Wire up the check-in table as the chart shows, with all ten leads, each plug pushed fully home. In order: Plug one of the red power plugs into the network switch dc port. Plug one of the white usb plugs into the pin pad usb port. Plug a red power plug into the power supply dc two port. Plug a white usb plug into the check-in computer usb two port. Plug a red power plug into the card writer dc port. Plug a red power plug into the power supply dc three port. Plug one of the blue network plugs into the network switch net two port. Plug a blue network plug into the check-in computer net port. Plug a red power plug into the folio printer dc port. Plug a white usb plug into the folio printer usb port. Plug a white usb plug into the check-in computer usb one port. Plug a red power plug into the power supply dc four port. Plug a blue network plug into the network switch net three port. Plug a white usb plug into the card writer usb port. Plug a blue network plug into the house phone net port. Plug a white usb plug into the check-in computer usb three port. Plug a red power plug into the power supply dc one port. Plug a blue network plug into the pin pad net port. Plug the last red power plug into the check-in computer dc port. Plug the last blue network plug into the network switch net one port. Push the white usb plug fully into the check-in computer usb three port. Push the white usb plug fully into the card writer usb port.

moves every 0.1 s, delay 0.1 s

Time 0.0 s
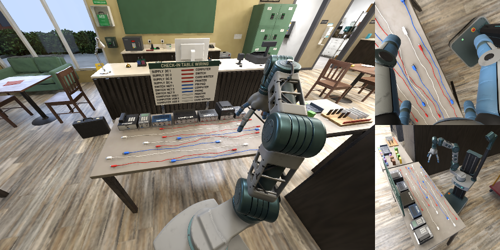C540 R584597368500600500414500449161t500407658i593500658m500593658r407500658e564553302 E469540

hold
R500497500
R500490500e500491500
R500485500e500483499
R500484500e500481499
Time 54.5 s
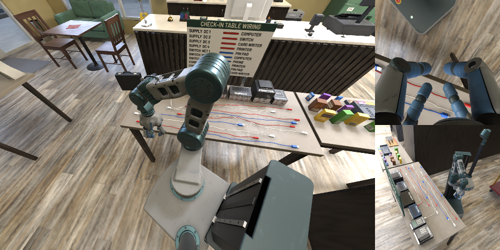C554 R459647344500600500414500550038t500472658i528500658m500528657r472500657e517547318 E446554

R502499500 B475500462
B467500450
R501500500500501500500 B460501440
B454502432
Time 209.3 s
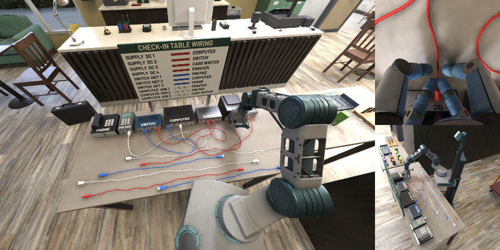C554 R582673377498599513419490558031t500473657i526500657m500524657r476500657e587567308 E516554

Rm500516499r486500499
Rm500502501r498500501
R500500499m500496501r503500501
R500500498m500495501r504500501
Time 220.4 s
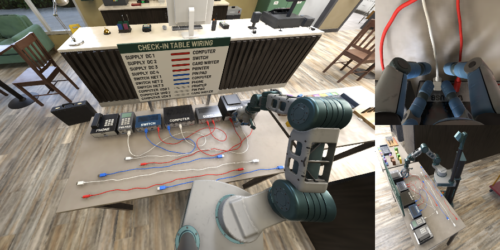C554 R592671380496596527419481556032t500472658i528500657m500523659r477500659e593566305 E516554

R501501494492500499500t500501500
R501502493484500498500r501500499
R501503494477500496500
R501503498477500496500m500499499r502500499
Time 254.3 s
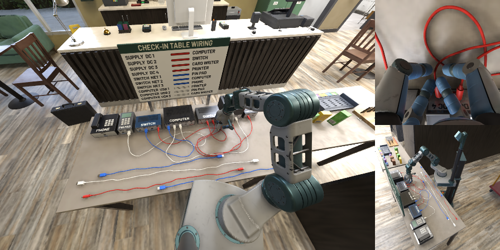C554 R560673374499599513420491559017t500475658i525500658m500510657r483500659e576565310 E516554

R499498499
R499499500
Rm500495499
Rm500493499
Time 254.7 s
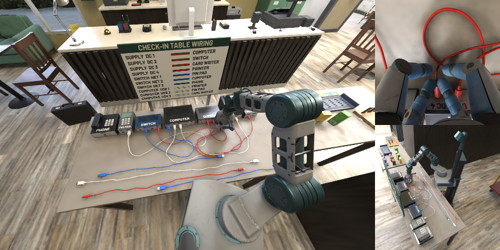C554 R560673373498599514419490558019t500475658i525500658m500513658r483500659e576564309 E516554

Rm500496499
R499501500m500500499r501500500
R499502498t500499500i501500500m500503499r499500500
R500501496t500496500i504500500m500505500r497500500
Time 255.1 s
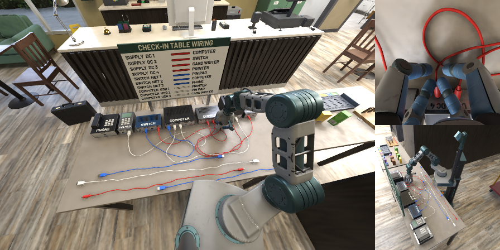C554 R560673373498599514419490558020t500474658i526500658m500513658r482500659e576564308 E516554

R500499496497500500500t500495500i505500500m500506500r495500500
R500497498484500498500t500499500i502500500
R500496501473500496500t500502500i499500500m500506500r494500500
R500498503479500496500m500510500r493500499
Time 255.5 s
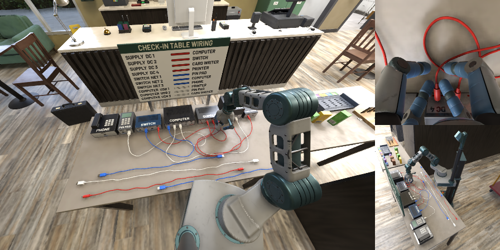C554 R560672371501600490419507558028t500472658i528500658m500519658r477500659e574567316 E516554

R500499501491500498500i498500500r495500499
Rm500506499
Rr498500499
hold
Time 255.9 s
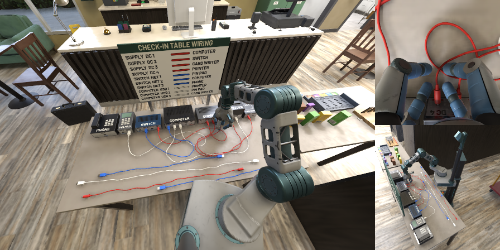C554 R560671371502599486419510558035t500473658i527500658m500527657r474500657e573569320 E516554

hold
R501501501
R501502502
Rr497500501
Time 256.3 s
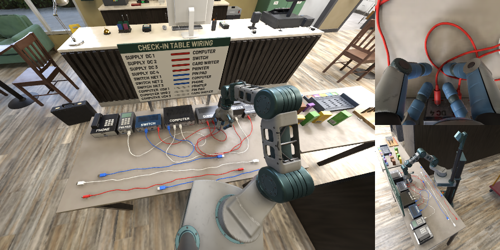C554 R560672371502599487419510558035t500473658i527500658m500527657r475500657e573569320 E516554

hold
Rr496500501
hold
Rm500494501r499500500
Rr506500501
Rm500494501
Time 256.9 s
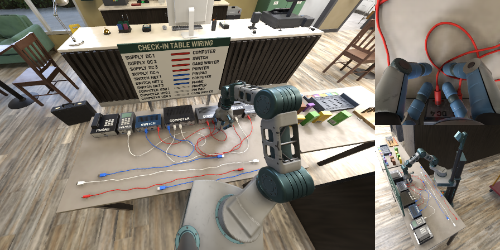C554 R561672371502599487420510559031t500473658i527500658m500523658r475500657e573569320 E516554

Rm500494501
Rm500494500
Rm500494500
Rm500494500
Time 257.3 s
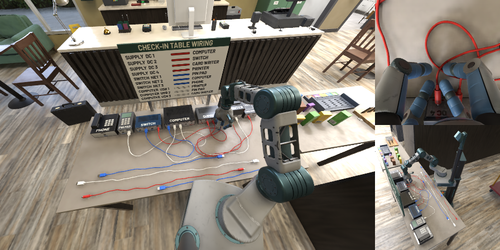C554 R560672372502599487419510558024t500473658i527500658m500516659r480500658e573570321 E516554

Rm500493499
hold
Rm500494498
Rm500496499
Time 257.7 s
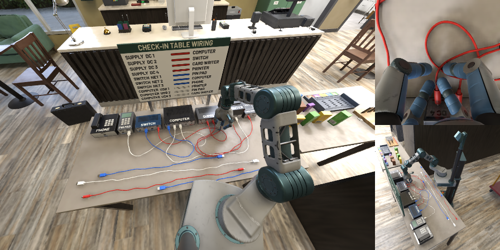C554 R560672372502599486419510558018t500473658i527500658m500510658r480500658e573570321 E516554

Rm500498499
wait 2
R500500501
R500499503499500500500
R499499504502500501500
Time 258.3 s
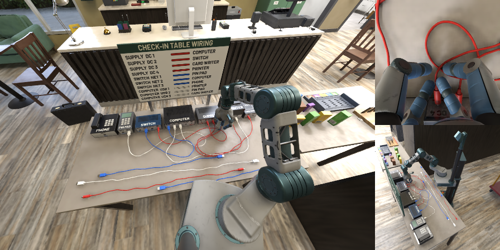C554 R560672372502599486419510558017t500473658i527500658m500509657r480500658e573570321 E516554

R499500503506500501500m500501500e504499490
R499499503510500502500m500502501r501500500
R499499503512500502500r502500500
R499500503513500502500m500503502r503500500
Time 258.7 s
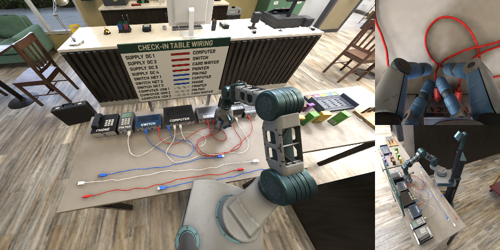C554 R560672373500600496419503559017t500473658i527500658m500509657r481500658e575568316 E516554

R499500503513499502500r503500500
R499500505511499502500r503500500
R498500507507500501500m500501501
R498499509
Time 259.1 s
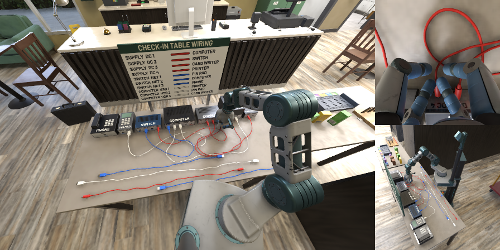C554 R560672374498599511419492558017t500473658i527500658m500509658r482500659e576566310 E516554

R497499511
R497500511
R497502511m500504501
Rm500506501
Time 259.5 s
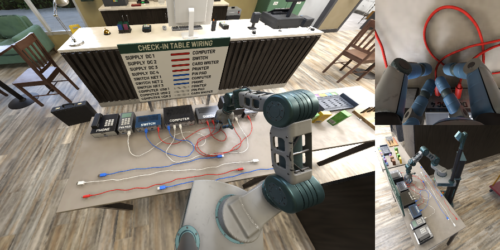C554 R560672375498599511419492558015t500473658i527500658m500507657r483500659e576566311 E516554

R497503511m500508502
R498502507m500510503
R499500501m500511505
R499499499
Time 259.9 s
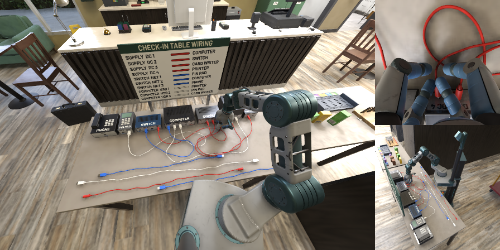C554 R560673374498599512419492558016t500473658i527500658m500508656r483500659e576566310 E516554

R499500499
Rm500500501r503500499
Rm500497501r504500500
Rm500495500
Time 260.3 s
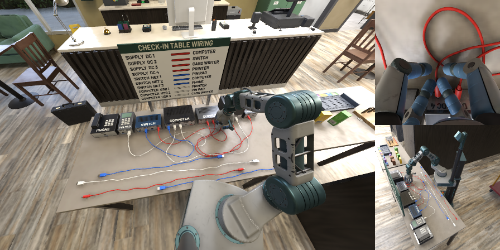C554 R560673373498599513419491558018t500473658i527500658m500510658r483500659e576565309 E516554

R499501500m500499500r502500500
R499502499m500502499r499500499
R500502497t500497500i503500500m500505499r497500499
R500500495t500499500i501500500r496500499
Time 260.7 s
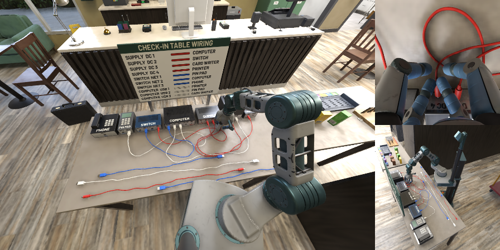C554 R560673373498599513419491558021t500472658i528500658m500512658r482500659e576565308 E516554

R500498497490500499500t500502500i498500500
R500497500476500497500
R499497503475499496500m500507500r494500500
R499499502486499497500m500511500r494500499
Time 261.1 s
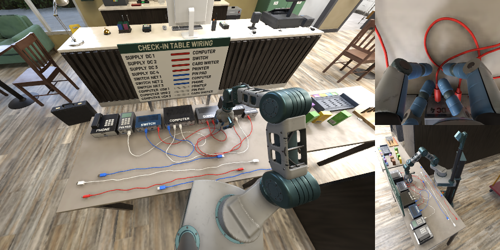C554 R560672371501599489419507558022t500475658i526500658m500515658r479500659e574569318 E516554

R500499498496500499500r496500499
Rr497500499
R501500501
R501502501r498500500
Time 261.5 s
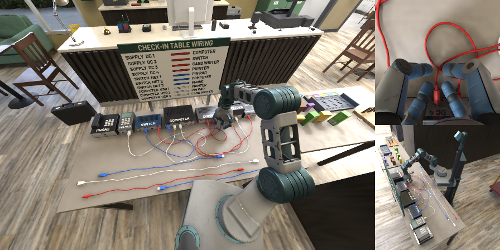C554 R560672371502599486419510558031t500475658i525500658m500525658r476500657e573570320 E516554

R502505502r497500501
R502506502r496500501
hold
hold
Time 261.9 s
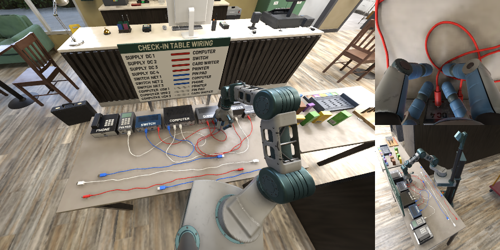C554 R561673372502599487419510558032t500475658i525500658m500525658r476500657e573571321 E516554

Rm500499500r499500500
Rm500494501r506500501
hold
Rm500494500
Rm500494500
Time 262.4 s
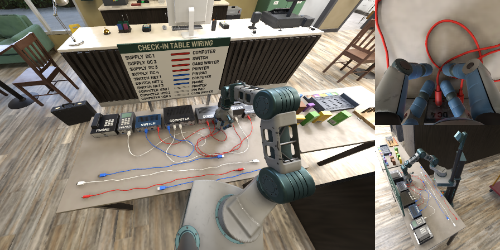C554 R561673372502599486419510558026t500475658i525500658m500519658r481500658e573571321 E516554

Rm500494500
Rm500494500
Rm500493499
Rm500493499
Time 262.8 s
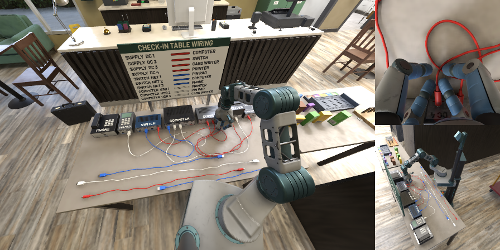C554 R561673372502599486419510558020t500475658i525500658m500514659r482500658e573571321 E516554

Rm500493499
Rm500492498
Rm500490496
Rm500492496r502500500
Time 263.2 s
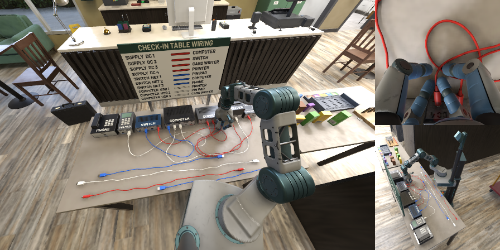C554 R561673372502599486419510558015t500475658i525500658m500509659r482500658e573571321 E516554

Rm500496497r503500500
R500498501m500501499r504500500
R499497502m500504500
R499497502504500501500m500506500r504500499
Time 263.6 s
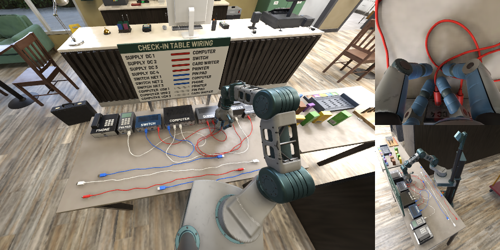C554 R560673372502599486419510558017t500475658i525500658m500510658r483500659e573571321 E516554

R498497503508500501500r504500499
R499497503511500502500m500502500r504500500
R499499503512500502500
R499500503513500502500
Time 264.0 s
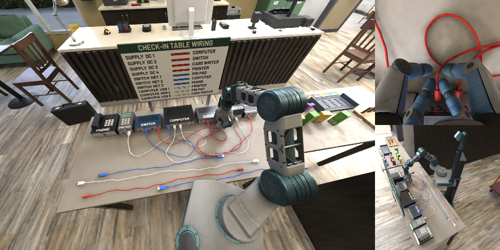C554 R560672373500600499419500558020t500475658i525500658m500514658r486500659e575567315 E516554

R499499505513500502500m500494500r502500500
R499499506510500502500r503500500
R498499509m500494500
R498499511m500492497
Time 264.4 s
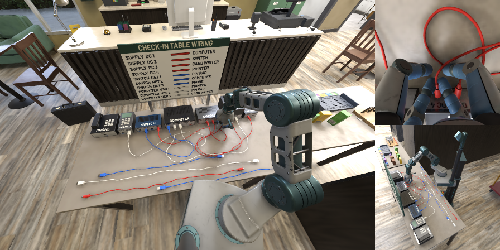C554 R560672374498599512419492558018t500475658i525500658m500511659r487500660e576565311 E516554

R497499512m500490495
R497500512m500492496
R496501512
R496502512
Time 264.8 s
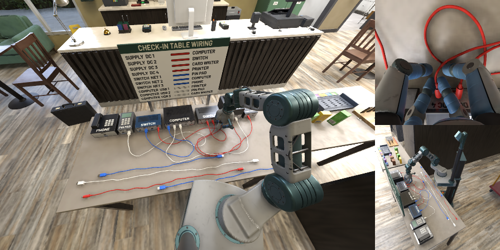C554 R560673375498599511419492558015t500475658i525500658m500509658r487500660e576566312 E516554

R496502510
R497499504
R499498497
R500498495501500500500
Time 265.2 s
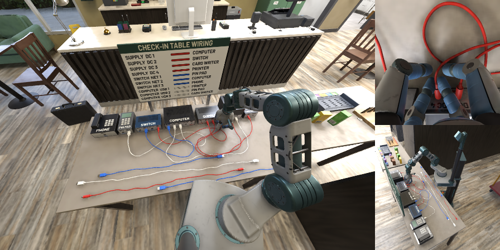C554 R560673374498599513419491558016t500475658i525500658m500509659r486500661e576565310 E516554

Rm500502499
Rm500505500
Rm500506500r505500499
Rm500503499
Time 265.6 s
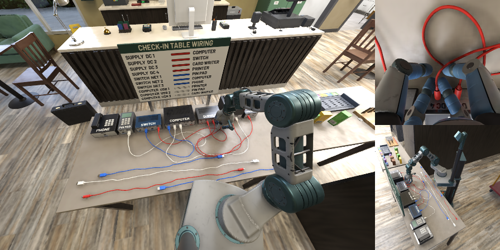C554 R560673374498599513419491558021t500475658i525500658m500514659r488500661e576565309 E516554

Rm500498498r504500499
Rt500497500i503500500m500515499r478500498
R500500499m500518498r475500496
Rm500518499r481500495
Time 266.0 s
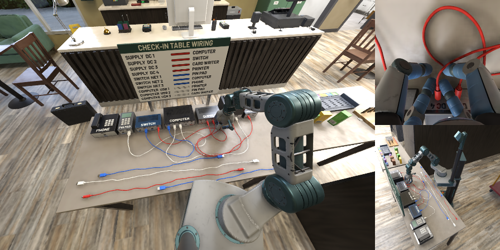C554 R560673373498599513419491558036t500472658i527500658m500527657r471500659e576565309 E516554

R500500499i501500500m500506500r496500498
Rm500499501r503500500
Rm500496501
hold
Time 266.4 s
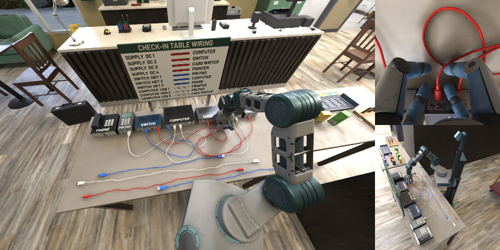C554 R560673373498599513419491558039t500472658i528500658m500530658r471500657e576565309 E516554

R500500498
R500499497
R501498497
R501493495
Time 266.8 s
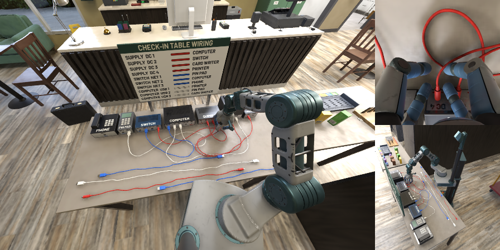C554 R560672373498599513419491558037t500472658i528500658m500528658r472500658e576564308 E516554

R501487491
R500484483500502500500
R498486473499506500500
R494489468499513500500e501489473
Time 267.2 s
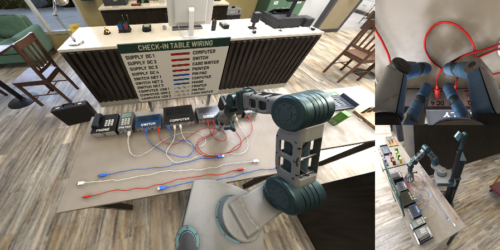C554 R560667365498599513421491561037t500472658i528500658m500528658r472500658e577559301 E516554

R491494467498522500500
R489497467497528500500
R488499468496530501500
R488500468496530501500
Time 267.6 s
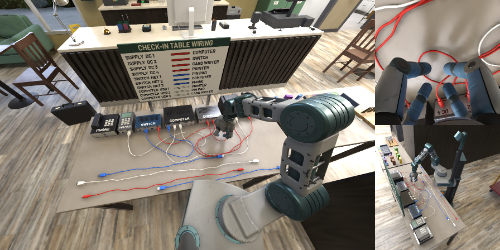C554 R556665351502599510449493586037t500472658i528500658m500528658r472500658e576556292 E516554

R488500469497529501500
R488500470497529501500
R488499469497530502500
R489499469497530502500
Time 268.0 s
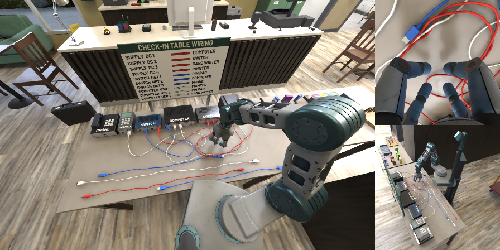C554 R550665338504600505491495599037t500472658i528500658m500528658r472500658e575553286 E516554

R489500470498530502500
R489500471498530502500
R489499471498529503500e503499482
R491500472498527503500
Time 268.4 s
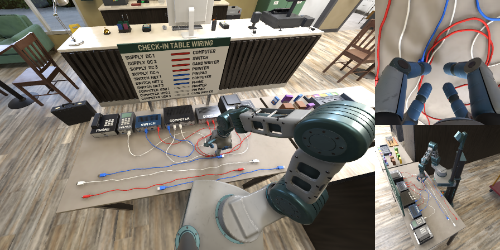C554 R545665324501600501539499592037t500472658i528500658m500528658r472500658e576552280 E516554

R493500476499523503500
R495500485499516502500
R498500493
R499500499500502500500
